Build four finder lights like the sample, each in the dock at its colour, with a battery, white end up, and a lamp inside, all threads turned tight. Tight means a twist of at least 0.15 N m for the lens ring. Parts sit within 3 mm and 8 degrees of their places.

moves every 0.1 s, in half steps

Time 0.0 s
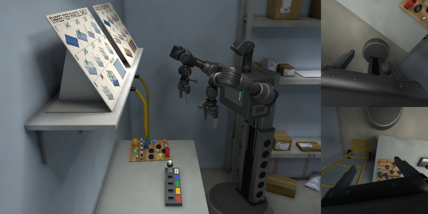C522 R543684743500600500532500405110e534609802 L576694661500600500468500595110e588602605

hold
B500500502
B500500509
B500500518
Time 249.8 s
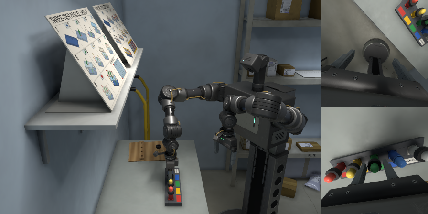C522 R511746595500600500495500600047e509639644 L577694561500600500451500587110e599602508

R502500500500376500500e500498500
R500500500498376500500
R500500500500378500500e497502506
R500498500500378500500
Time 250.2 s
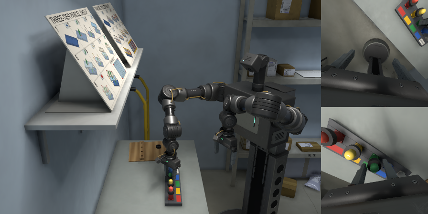C522 R511746595500600500422500563047e509639644 L577694561500600500451500587110e599602508

R500500500500376500500e500504500
R500500500500376500500e500498500
R500500500500378500500e500502500
R500498500500378500500e500500500
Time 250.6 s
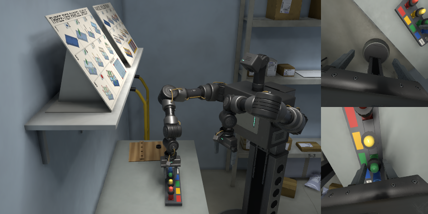C522 R511746595500600500401500485047e509639644 L577694561500600500451500587110e599602508

R500500500500376500500e500500500
R500500500500378500500e500498500
R500500500500376500500e500498500
R500500500500378500500
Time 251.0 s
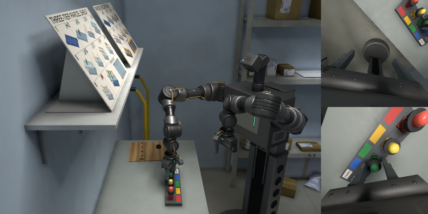C522 R511746595500600500437500422047e509639644 L577694561500600500451500587110e599602508

R500498500500386500500
R500498500500424500500
R502500502500466500500
hold
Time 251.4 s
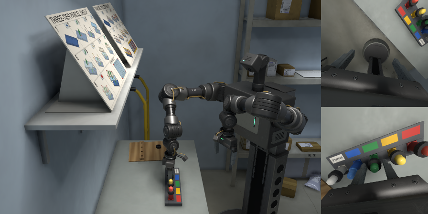C522 R511746595500600500487500401047e510636642 L577694561500600500451500587110e599602508

R500500502
hold
hold
R500500500500500500484
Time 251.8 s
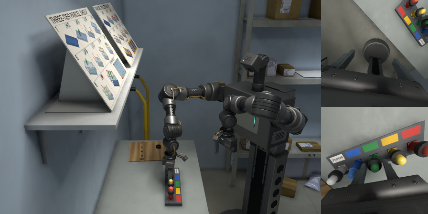C522 R511746595500600500487500401047e510636643 L577694561500600500451500587110e599602508

hold
R500500500
hold
R500500500500508500500
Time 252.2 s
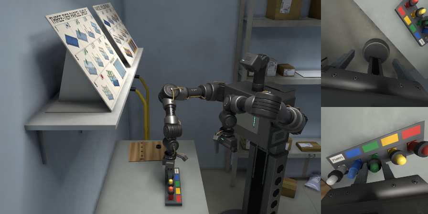C522 R511746595500600500487500401037e510636643 L577694561500600500451500587110e599602508

R500500500500546500500
R500500500500590500500
R500500500500616500500
R500500500500622500500
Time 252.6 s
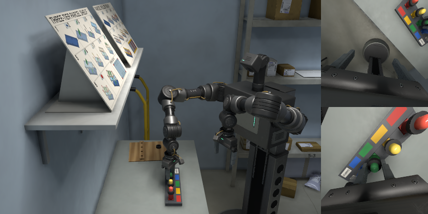C522 R511746595500600500442500419037e509640645 L577694561500600500451500587110e599602508

R500500500500624500500
R500500500500622500500
R500500500500622502500e494526513
R500500500500622502500
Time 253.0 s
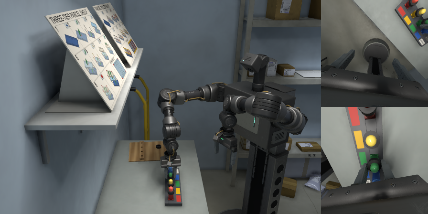C522 R511746595500600500400500500037e507646647 L577694561500600500451500587110e599602508

R500500500500622502500
R498500500500624500500
R498502500500622500500e498522510
R500502500500620500500
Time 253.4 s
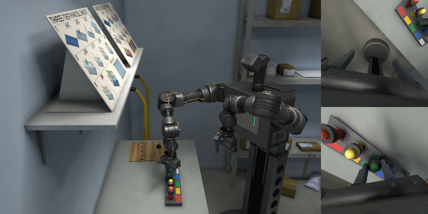C522 R511746595501600500426501567037e507651650 L577694561500600500451500587110e599603508

R500500500500622502500
R500500500500624502500e499510504
R500500500500624500500e500502500
R500500500502622500500e503492496
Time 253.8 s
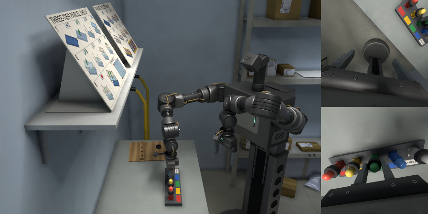C522 R511747595500600499510501600037e506653651 L577694561500600500451500587110e599602508

R500502500502622500500e502502500
R500500500500622500500e500498500
R500500502500624500500e499504504
R500500502500622500500e500504502
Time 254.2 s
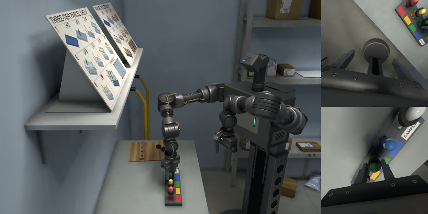C522 R511747595500600500580500560037e506653651 L577694561500600500451500587110e599602508

R500502500500624500500e501498496
R500502500500622500500
R500500500500622500500e500498498
R500502500500622500500
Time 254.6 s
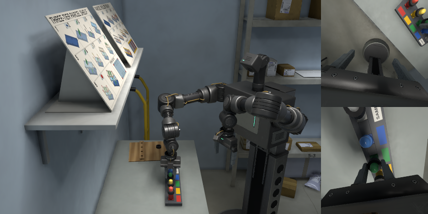C522 R511747595500600500598500481037e507654651 L577694561500600500451500587110e599602508

R500502500500624500500e502494502
R500500500500614500500
R500500500498574500500e498498500
R500502500500532500500
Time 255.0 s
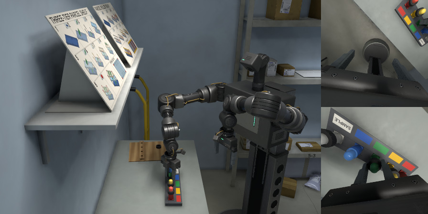C522 R511747595500600500567500426037e507654650 L577695561500600500451500587110e599602508

hold
R500500500500500500500
hold
R500500502500500500510
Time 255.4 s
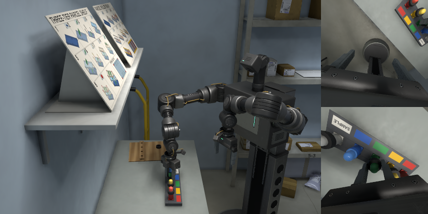C522 R511747595500600500566500425037e507654651 L577694561500600500451500587110e600603508

hold
hold
R500500500
R500500500500474500500
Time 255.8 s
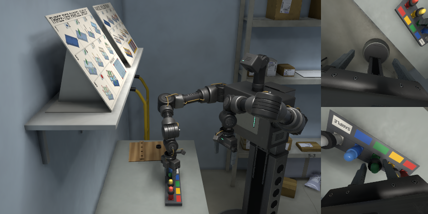C522 R511747595500600500567500426047e507654651 L577694561500600500451500587110e600603508

R500500498500430500500
R500500500500396500500
R500500500500380500500e502474490
R502498500500376500500
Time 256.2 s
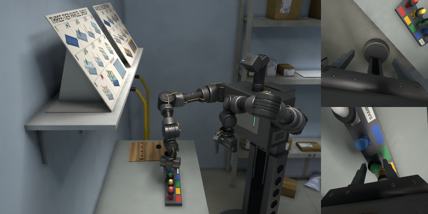C522 R511747595500600500597500475047e507651650 L577694561500600500451500587110e599602508

R500498498500376500500
R502500500500378500500e504472489
R500498500500376500500
R500498500500376500500
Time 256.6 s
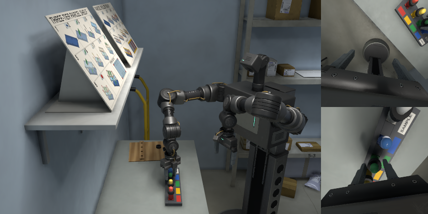C522 R511747595500600500583500555047e507645647 L577694561500600500451500587110e599603508

R500500500500376500500e507470485
R500500500500378500500
R500500500500378500500
R500500500500378500500e503488494
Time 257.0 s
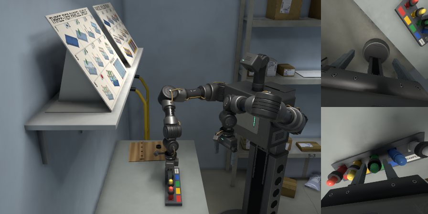C522 R511747595500600500504500600047e509640644 L577694561500600500451500587110e599602508

R500500500500380500500e500502500
R500500502500380500500e500504500
R500500502500378500500e497504506
R502498500500378500500
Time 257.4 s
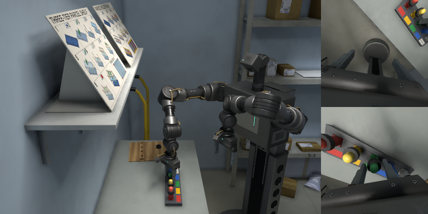C522 R511747595500600500429500570047e509640644 L577694561500600500451500587110e599602508

R502500500500378500500e500500500
R500498498500376500500e500500500
R500500500500378500500e500504500
R500498500500378500500e500500500
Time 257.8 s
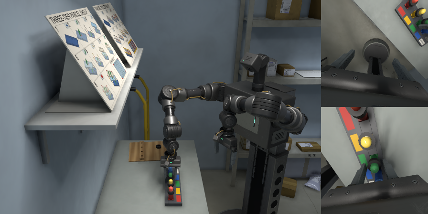C522 R511747595500600500400500505047e509639644 L577694561500600500451500587110e599602508

R500500500500378500500
R500500500500378500500e500500500
R500500500500378500500e500504500
R500500502500404500500
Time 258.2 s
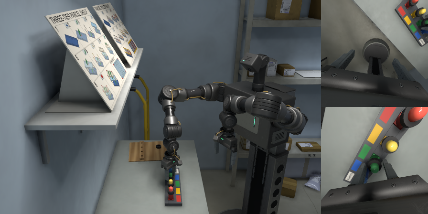C522 R511747595500600500436500423047e509639644 L577694561500600500451500587110e599602508

R500500500500446500500e500500500
R500500500
hold
hold
R500500500500502500484
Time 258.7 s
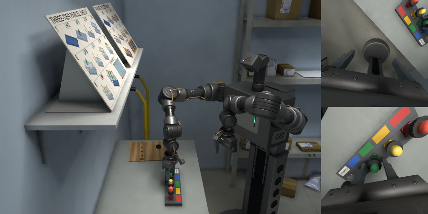C522 R511747595500600500448500415047e509639644 L577694561500600500451500587110e599602508

hold
R500500500500500500500
hold
hold
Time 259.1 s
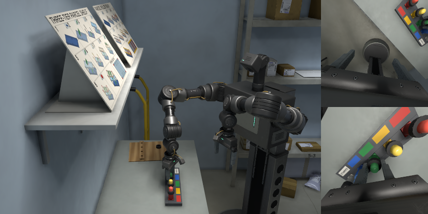C522 R511747595500600500448500415037e509639644 L577694561500600500451500587110e599602508

hold
R502498500500508500500
R502498500500546500500
R502500500500590500500
R500500500500614500500
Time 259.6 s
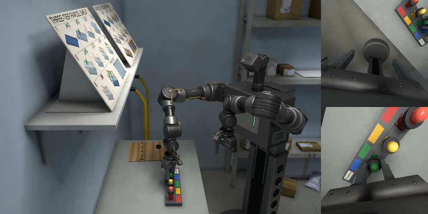C522 R511747595499600500432500426037e508641645 L577694561500600500451500587110e599602508

R500500500498622500500
R500500500498622500500
R500500500500622500500
R500500500500622500500
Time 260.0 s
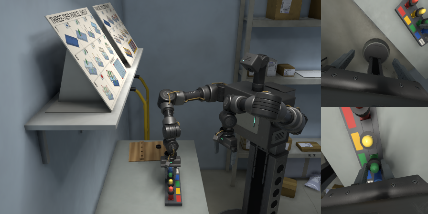C522 R511747595500600500401500510037e507648648 L577694561500600500451500587110e599602508

R500500500500622500500
R500500500500622502500e498520510
R500500500500622502500
R498500500500622500500
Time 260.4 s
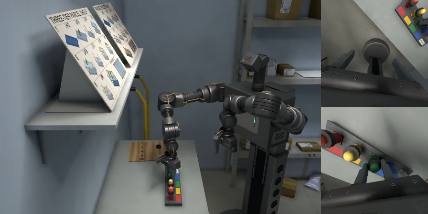C522 R511747595500600500441500580037e507652650 L577694561500600500451500587110e599602508

R498500500500622500500e499510504
R498500500500622500500e500500502
R500500500500622502500e500488498
R500500500500624502500
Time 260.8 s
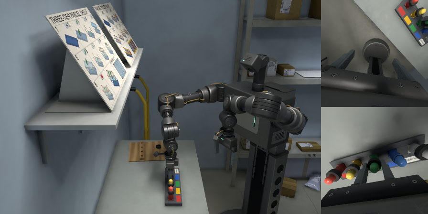C522 R511747595501600500519500598037e506654651 L577694561500600500451500587110e599602508

R500500500502624500500e501500496
R498502502500622500500e499504496
R498500502500624500500e499492494
R500500502500624500500
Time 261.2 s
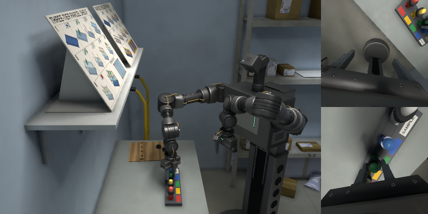C522 R511747595500600499586500552037e506654651 L577694561500600500451500587110e600603508

R500500502500624500500e500500500
R500500500500624500500e500502498
R500500500500626500500e501494496
R500500498500624500500e500498498
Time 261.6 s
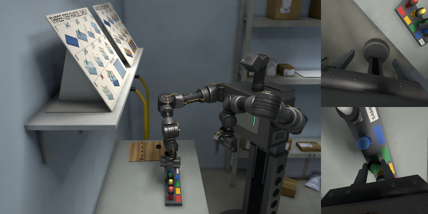C522 R511747595500600500598500482038e507654651 L577694561500600500451500587110e599602508

R500500500500618500500
R500500500500580500500
hold
R498500500500508500500
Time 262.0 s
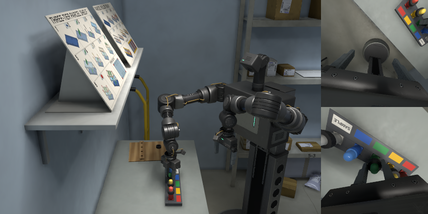C522 R511747595500600500568500427037e507655651 L577694561500600500451500587110e599602508

hold
hold
R500500500500502500514
hold
hold
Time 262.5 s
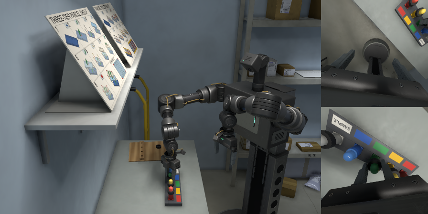C522 R511747595500600500567500426037e507655651 L577694561500600500451500587110e599602508

hold
hold
hold
hold
hold
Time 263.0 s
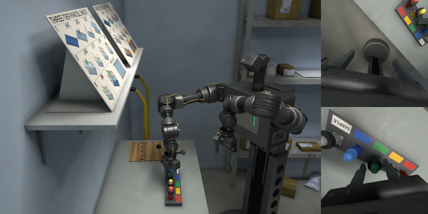C522 R511747595500600500567500426051e507655651 L577694561500600500451500587110e599602508

R500500500500454500500
R500500500500408500500e501476494
R500500500500380500500
R500498500500380500500
